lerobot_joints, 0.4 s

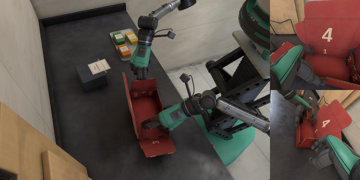R joints 54 30 -56 94 65 -64 -11, 503 -5 83, -7 5 -100, 49 87 1, 24, tips 15 28 124, 25 68 126, 6 66 126, -10 40 66, -22 39 60. L joints 4 41 -24 120 3 -54 89, 494 178 44, 35 -45 -82, -84 -53 -7, 96, tips 16 10 123, 21 -103 125, 7 -103 126, -10 -40 66, -21 -39 59. Torso joints 248. Base. Camera 632 571 743, -9 -61 -79, -99 15 0
{"right_j1.pos": 53.6, "right_j2.pos": 29.9, "right_j3.pos": -55.7, "right_j4.pos": 94.2, "right_j5.pos": 65.4, "right_j6.pos": -64.0, "right_j7.pos": -11.4, "right_grip.pos": 25, "right_thumb_x.pos": 15.3, "right_thumb_y.pos": 27.8, "right_thumb_z.pos": 124.2, "right_index_x.pos": 25.1, "right_index_y.pos": 67.9, "right_index_z.pos": 125.6, "right_middle_x.pos": 5.9, "right_middle_y.pos": 65.8, "right_middle_z.pos": 125.5, "right_ring_x.pos": -9.7, "right_ring_y.pos": 40.1, "right_ring_z.pos": 65.8, "right_little_x.pos": -21.6, "right_little_y.pos": 38.7, "right_little_z.pos": 59.6, "left_j1.pos": 3.7, "left_j2.pos": 41.5, "left_j3.pos": -24.0, "left_j4.pos": 120.4, "left_j5.pos": 2.8, "left_j6.pos": -54.2, "left_j7.pos": 89.3, "left_grip.pos": 100, "left_thumb_x.pos": 15.8, "left_thumb_y.pos": 10.3, "left_thumb_z.pos": 123.0, "left_index_x.pos": 20.9, "left_index_y.pos": -103.0, "left_index_z.pos": 125.0, "left_middle_x.pos": 6.9, "left_middle_y.pos": -102.5, "left_middle_z.pos": 126.2, "left_ring_x.pos": -10.0, "left_ring_y.pos": -40.3, "left_ring_z.pos": 65.8, "left_little_x.pos": -20.6, "left_little_y.pos": -39.2, "left_little_z.pos": 59.2, "t1.pos": 247.8, "forward.pos": 0.0, "left.pos": 0.0, "turn_left.pos": 0.0}

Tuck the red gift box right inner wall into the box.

{"right_j1.pos": 57.9, "right_j2.pos": 22.4, "right_j3.pos": -58.2, "right_j4.pos": 78.5, "right_j5.pos": 78.9, "right_j6.pos": -69.1, "right_j7.pos": -48.6, "right_grip.pos": 24, "right_thumb_x.pos": 15.3, "right_thumb_y.pos": 28.0, "right_thumb_z.pos": 124.1, "right_index_x.pos": 24.5, "right_index_y.pos": 66.4, "right_index_z.pos": 125.9, "right_middle_x.pos": 6.4, "right_middle_y.pos": 65.7, "right_middle_z.pos": 125.5, "right_ring_x.pos": -9.8, "right_ring_y.pos": 40.1, "right_ring_z.pos": 65.6, "right_little_x.pos": -21.2, "right_little_y.pos": 39.1, "right_little_z.pos": 59.3, "left_j1.pos": 3.4, "left_j2.pos": 41.2, "left_j3.pos": -23.9, "left_j4.pos": 119.7, "left_j5.pos": 3.0, "left_j6.pos": -53.2, "left_j7.pos": 89.8, "left_grip.pos": 100, "left_thumb_x.pos": 19.0, "left_thumb_y.pos": 8.6, "left_thumb_z.pos": 122.9, "left_index_x.pos": 21.2, "left_index_y.pos": -108.4, "left_index_z.pos": 122.1, "left_middle_x.pos": 8.9, "left_middle_y.pos": -104.8, "left_middle_z.pos": 125.1, "left_ring_x.pos": -9.7, "left_ring_y.pos": -40.2, "left_ring_z.pos": 65.5, "left_little_x.pos": -21.0, "left_little_y.pos": -39.1, "left_little_z.pos": 59.9, "t1.pos": 247.6, "forward.pos": 0.1, "left.pos": 0.1, "turn_left.pos": 0.0}
